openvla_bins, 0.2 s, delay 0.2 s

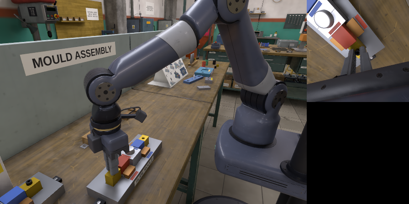R -108 171 470, 0 91 40, 64 31 -70, 12. Base. Camera 423, 1 -91 -41

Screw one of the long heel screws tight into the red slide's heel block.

128 127 127 129 45 92 62 128 128 128
